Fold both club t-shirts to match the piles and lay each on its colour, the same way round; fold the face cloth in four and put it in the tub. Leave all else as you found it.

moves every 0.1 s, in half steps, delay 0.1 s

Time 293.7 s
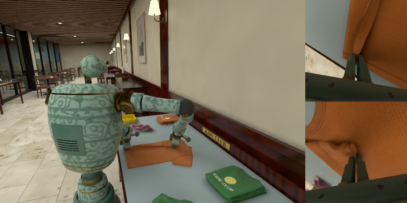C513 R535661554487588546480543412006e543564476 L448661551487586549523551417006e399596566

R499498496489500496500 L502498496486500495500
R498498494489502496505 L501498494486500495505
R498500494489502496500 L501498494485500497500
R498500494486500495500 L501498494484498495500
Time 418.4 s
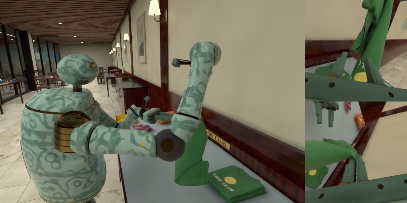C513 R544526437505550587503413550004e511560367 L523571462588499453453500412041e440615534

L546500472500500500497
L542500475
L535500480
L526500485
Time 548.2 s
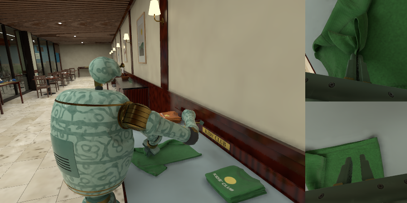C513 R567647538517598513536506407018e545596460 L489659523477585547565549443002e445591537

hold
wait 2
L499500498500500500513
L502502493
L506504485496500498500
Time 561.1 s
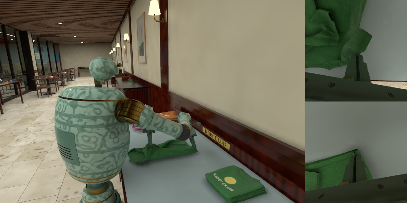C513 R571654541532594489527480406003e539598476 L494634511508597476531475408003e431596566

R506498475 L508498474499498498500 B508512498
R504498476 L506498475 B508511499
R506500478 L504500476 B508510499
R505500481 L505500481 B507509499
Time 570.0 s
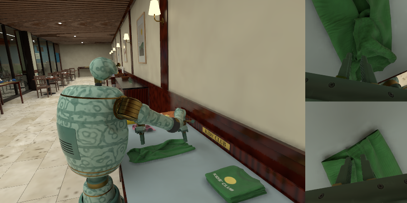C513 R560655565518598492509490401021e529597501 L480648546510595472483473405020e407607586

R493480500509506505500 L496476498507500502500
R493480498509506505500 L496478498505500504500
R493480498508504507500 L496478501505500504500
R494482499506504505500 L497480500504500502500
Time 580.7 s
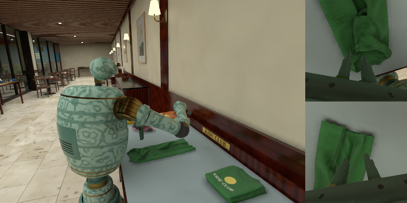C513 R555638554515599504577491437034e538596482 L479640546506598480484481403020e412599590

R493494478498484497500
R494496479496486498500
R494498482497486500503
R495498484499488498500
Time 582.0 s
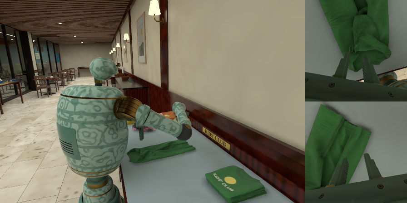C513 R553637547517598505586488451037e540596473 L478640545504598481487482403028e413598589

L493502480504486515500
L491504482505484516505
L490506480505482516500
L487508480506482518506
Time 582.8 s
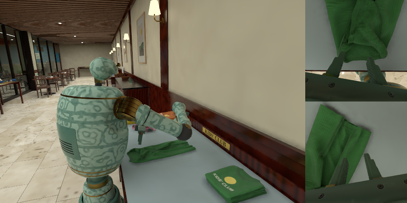C513 R553637547517598505586488451037e540596473 L474643537483598487514490402049e424591586

L484518479505480519500
L484520479506482518500
L485526484505488514500e509514483
L485532487502492509500
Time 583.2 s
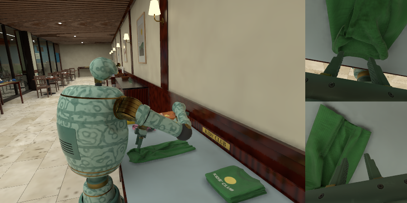C513 R553637547517598505586488451037e540596473 L471647533471595488529497404054e428590582

L485542487
L486548488500500500500
L487546490
L490538493
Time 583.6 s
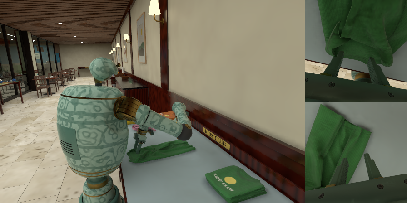C513 R553637547517598505586488451037e540597473 L468656530468594488533499405054e427596579

L495522496
L497508500
hold
hold
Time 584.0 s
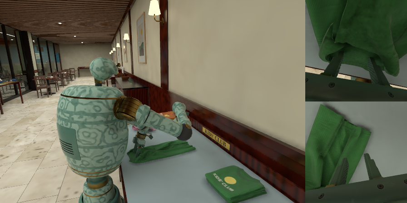C513 R553637547517598505586488451037e540597473 L467661529468594488532499405054e426599578

hold
L499500498
L499502498
L499504498
L497504500
L497504500
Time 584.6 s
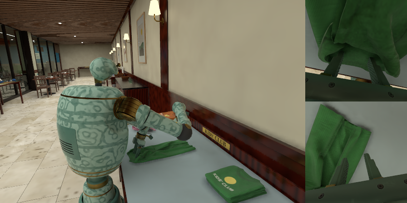C513 R553637547517598505586488451037e540597473 L466662529468594488532499405054e425600578

hold
L499502498
L497504500
hold
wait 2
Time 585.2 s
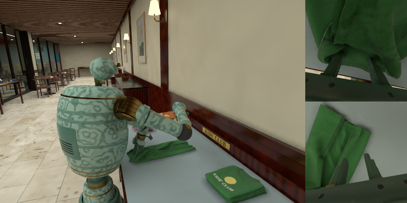C513 R553637547517598505586488451037e540597473 L466662529468594488532499405054e425600578

L497502500
L493502498
L489502496
L485502494
L480500493
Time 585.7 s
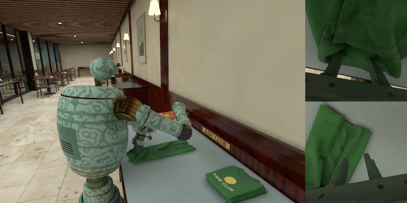C513 R553637547517598505586488451037e540597473 L465662528468594488532499405054e425600578

L475498491
L474498490
L474498490
L474496490
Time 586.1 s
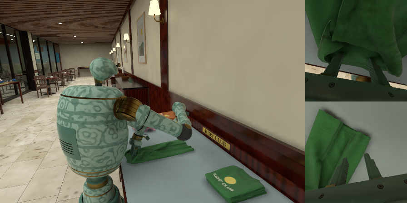C513 R553637547517598505586488451037e540597473 L460662527468594488532499405054e423601580

L474498490
L473502488
L471504489
L473504491
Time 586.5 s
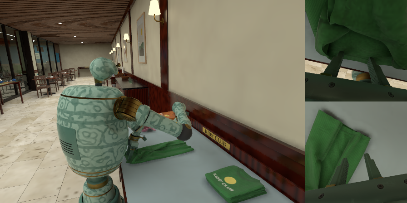C513 R553637547517598505586488451037e540597473 L455662524468594488532499405054e421601581

L475502491
L480502490
L485502494
L489502496
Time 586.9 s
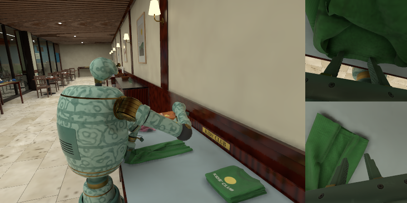C513 R553637547517598505586488451037e540597473 L450663523468594488532499405054e419602583

hold
hold
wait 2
L504490502
L514480505500500497500
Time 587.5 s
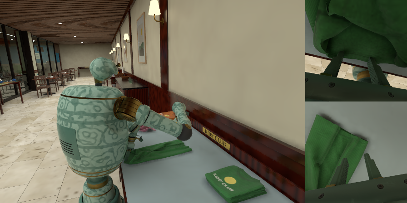C513 R553637547517598505586488451037e540597473 L449663522468594488532499405054e418602583

L523478507502498493500
L529486511504498489500
L533494513505500486500
L534498512505502484500
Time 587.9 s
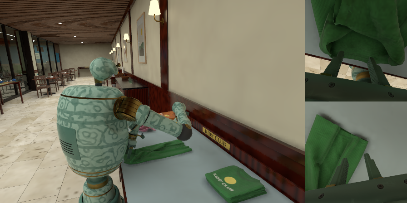C513 R553637547517598505586488451037e540597473 L454659524473596490533499406054e420599584

L533500510507500482500
L527502509507500482500
L520510507e494514492
L514520505
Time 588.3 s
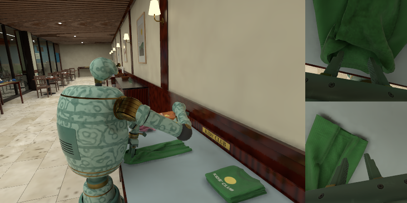C513 R553637547517598505586488451037e540597473 L461659527485599494532499405054e420599584

L507516502
hold
hold
hold
hold
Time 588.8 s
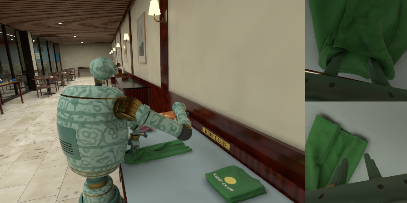C513 R553637547517598505586488451037e540596473 L462662527485599494532499405054e419601582

L499502498
L499504498
L497506500
L497506500
L497508500
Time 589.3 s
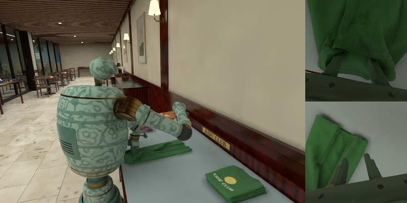C513 R553637547517598505586488451037e540596473 L462663527485599494532499405054e419602582

hold
L497508500
hold
L497506500
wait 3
L496506498
L495506496
L492506496
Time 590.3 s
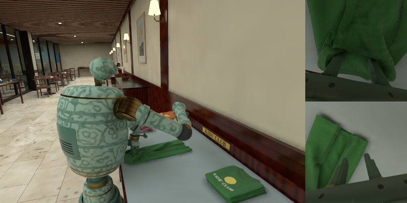C513 R553637547517598505586488451037e540596473 L462663527486599494532499405054e419602582

L489506496
L488504497
L486504495
L489504496
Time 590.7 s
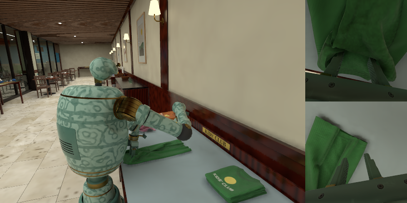C513 R553637547517598505586488451037e540596473 L460663526486599494532499405054e419602582

L488504494
L488506494
L488504494
L486504495
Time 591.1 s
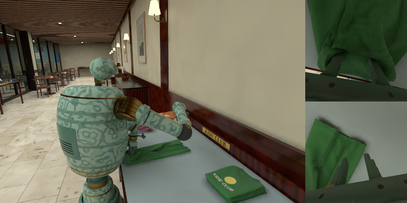C513 R553637547517598505586488451037e540596473 L459663526486599494532499405054e418602583

L486504495
L488504494
L488506494
L488504494
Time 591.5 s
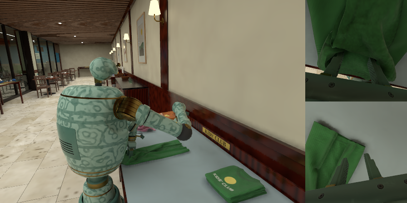C513 R553637547517598505586488451037e540596473 L457663525486599494532499405054e417602583

L486504495
L486504495
L486504495
L488504494
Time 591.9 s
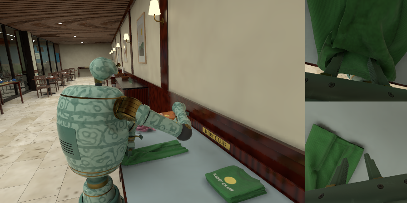C513 R553637547517598505586488451037e540596473 L455663524486599494532499405054e417603584

L489504496
L490506497
L493506498e508484507
Le528456514
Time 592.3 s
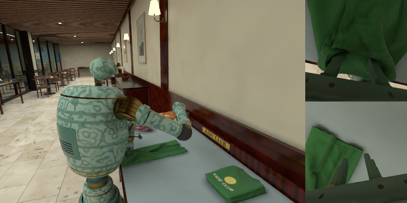C513 R553637547517598505586488451037e540596473 L453663524486599494532499405054e416603584

Le539436515
R500498500 Le532446508
L497504500
hold
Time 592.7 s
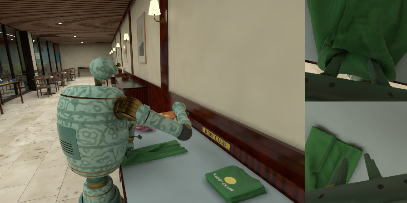C513 R553637547517598505586488451037e540596473 L453663523485599495532500405054e423592586

hold
hold
L497502500498502504500
L497500500495504509500
L499496498493504513500
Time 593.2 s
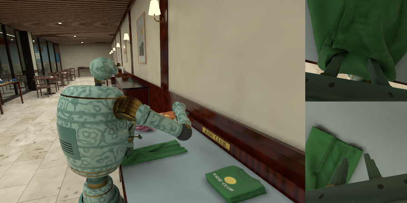C513 R553637547517598505586488451037e540596474 L453663523484599494532499405054e423591586

L500492500493506513497
L501484502491508515500
L503478500488510514494
L504472502485512514500
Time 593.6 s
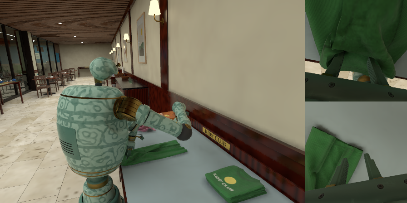C513 R553637547517598505586488451037e540596474 L453661524475596490528497404051e425590586

L505466504484514512500
L508464507488516507500
L507466510493520498500
L511466514497522492500
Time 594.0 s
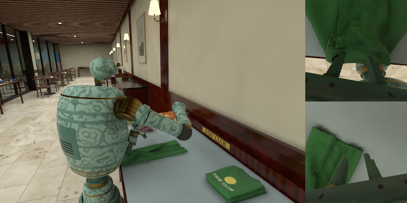C513 R553637547517598505586488451037e540596473 L454655525465592483519489402048e426587586

L513468520499524488496
L514470525500524487500
L516470528500522487500
L516472531500520487500
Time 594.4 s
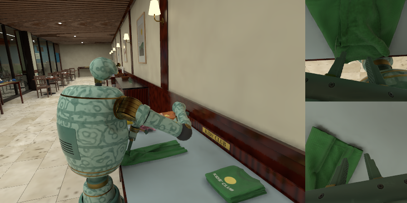C513 R553637547517598505586488451037e540596473 L457648529470595487501487401044e425582589

L517476532499520488496
L516480531500518490500
L515482529501516492500
L512484526501514492500e487498510
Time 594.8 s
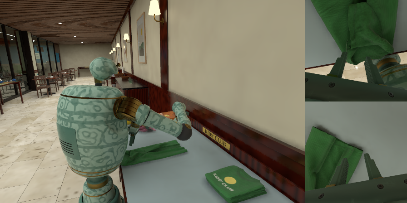C513 R553637547517598505586488451037e540596473 L460643535477597490485487402040e423579592

L511486521500510493500
L507492512500506497500
hold
hold
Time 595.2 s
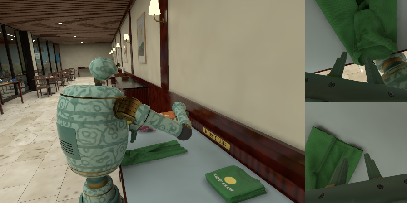C513 R553637547517598505586488451037e540596473 L463640540480598492477488403040e421578594

hold
L497500500 B500500499
B501502493
B504506481
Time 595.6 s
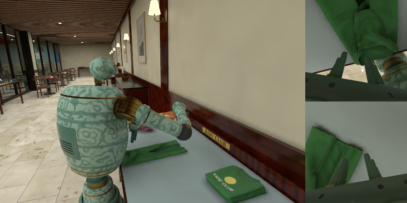C513 R553637547517598505586488450037e540596473 L463640540480598493477488403040e421578594

B507511466
B509515453
B511518442
B513520433
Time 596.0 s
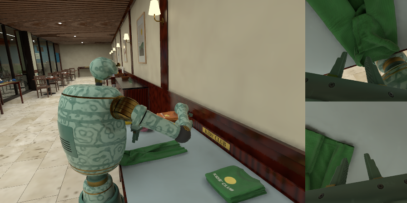C513 R557637537517598503580488441037e537596467 L467640540479598495467488407040e429578597

B514521428
B515523424
B515523424
B515522427
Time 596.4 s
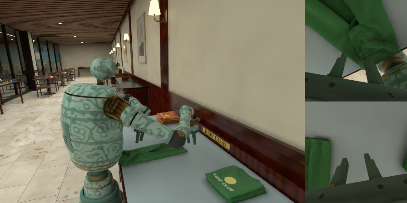C513 R562637516518598500566488426037e527596452 L474640537479598499447488416040e449578601

B514520433
B512518440
B509515451
B507511463
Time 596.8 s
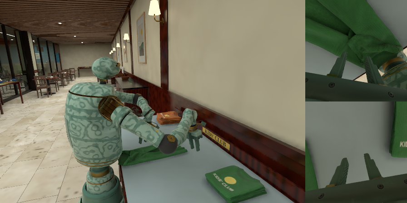C513 R563637496517598496551488415037e516596440 L480640534479598503432488427040e469578602

B504507477
hold
hold
R498498501 L500498500 B500500500
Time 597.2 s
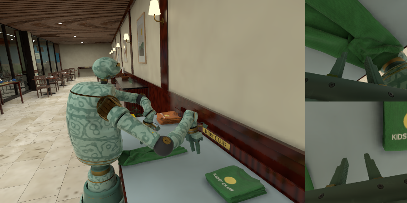C513 R562637491517598495546488412037e510596436 L482640533479598505428488431040e476578601

R498500507500494500500 L508500507500502500500
R497502515498488501500 L517502515499504498500
R494504522500482503500 L522504519498504497500
R494504525500480503500 L526504520499506496500
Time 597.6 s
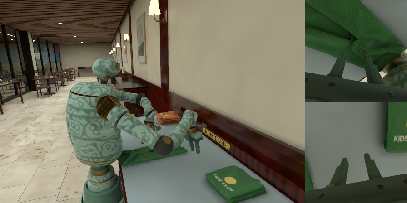C513 R561637492517599496551488415037e511597437 L484641535480598504427488433040e476578602

R493506530498478501500 L528504524500506497500
R493506533497476502500 L532504526500506497500
R492506536498472504500 L536504530499508496500
R492506536500470503500 L537504532498508494497
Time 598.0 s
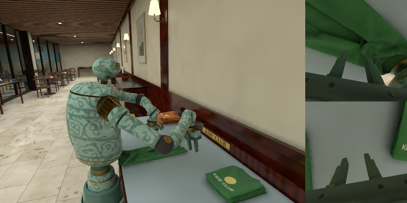C513 R560639499515599497565488425037e512598441 L491642540482598505424489436040e474579605

R491506537500470503500 L540506532498508494500
R491508540498468504500 L543506533499508496500
R490508543498466504500 L545506536499510496500e488514514
R490508546498466504500 L547506537498510494500
